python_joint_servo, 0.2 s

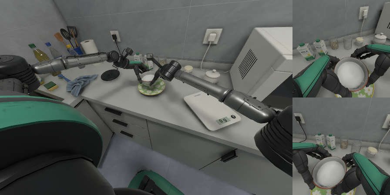R joints 89 -15 -89 55 -133 41 -90, 571 320 888, -2 59 -81, 99 13 7, 85, tips 14 -4 125, 21 97 125, 4 95 125, -12 92 122, -27 90 109. L joints -34 98 32 96 113 -33 17, 557 387 890, 6 -49 -87, -99 -15 1, 91, tips 15 7 124, 20 -107 123, 4 -91 126, -12 -92 122, -27 -93 108. Torso joints 195. Camera 151 50 1242, 53 46 -72, 56 -82 -11
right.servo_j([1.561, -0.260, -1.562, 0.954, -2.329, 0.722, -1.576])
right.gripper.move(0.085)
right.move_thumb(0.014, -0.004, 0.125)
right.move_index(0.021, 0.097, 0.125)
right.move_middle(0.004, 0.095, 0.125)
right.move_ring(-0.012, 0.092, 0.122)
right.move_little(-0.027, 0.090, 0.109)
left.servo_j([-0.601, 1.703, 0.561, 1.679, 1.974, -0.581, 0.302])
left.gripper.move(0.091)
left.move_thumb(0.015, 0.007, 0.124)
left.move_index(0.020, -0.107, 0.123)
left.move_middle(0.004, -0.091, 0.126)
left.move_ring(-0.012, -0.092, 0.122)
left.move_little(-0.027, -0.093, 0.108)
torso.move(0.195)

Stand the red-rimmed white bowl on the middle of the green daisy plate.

right.servo_j([1.529, -0.272, -1.584, 0.904, -2.359, 0.680, -1.564])
right.gripper.move(0.070)
right.move_thumb(0.016, 0.003, 0.126)
right.move_index(0.021, 0.093, 0.126)
right.move_little(-0.028, 0.094, 0.108)
left.servo_j([-0.703, 1.779, 0.566, 1.631, 2.094, -0.488, 0.216])
left.gripper.move(0.076)
left.move_thumb(0.016, 0.001, 0.126)
left.move_index(0.020, -0.103, 0.125)
left.move_middle(0.004, -0.088, 0.125)
left.move_ring(-0.012, -0.093, 0.122)
left.move_little(-0.027, -0.094, 0.107)
